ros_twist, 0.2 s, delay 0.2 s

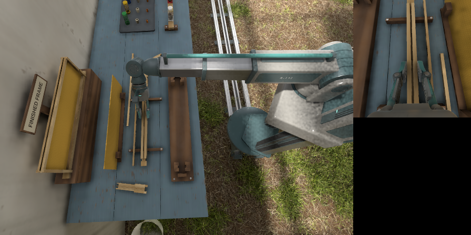R 685 438 38, -31 57 -76, 87 49 1, 25. Base. Camera 408 602 792, 16 -28 -95, -90 -45 -2

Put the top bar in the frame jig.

twist: {linear: {x: -0.020, y: -0.004, z: 0.089}, angular: {x: 0.00, y: 0.00, z: 0.00}}
gripper: {position: 0.001}
cmd_vel: {linear: {x: 0.000, y: 0.000}, angular: {z: 0.00}}
